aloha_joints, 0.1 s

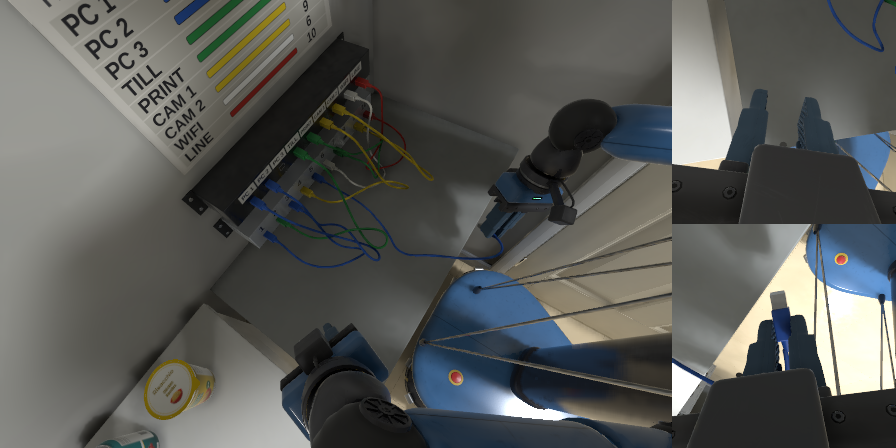R joints -20 -30 121 21 -78 65, 256 -68 886, 9 40 -91, -71 -62 -34, 13. L joints 27 -15 138 20 -102 -37, 385 288 1041, 46 -15 -88, -31 -95 0, 28. Torso joints 789. Base. Camera 308 269 1464, 34 -29 -90, -81 -57 -13
[0.477, -0.259, 2.414, 0.355, -1.773, -0.654, 0.30, -0.353, -0.530, 2.119, 0.362, -1.367, 1.129, 0.14, 0.789, 0.000, 0.000, 0.000]

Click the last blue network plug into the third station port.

[0.478, -0.258, 2.413, 0.355, -1.774, -0.655, 0.30, -0.481, -0.453, 2.209, 0.206, -1.408, 1.072, 0.00, 0.789, 0.000, 0.000, 0.000]
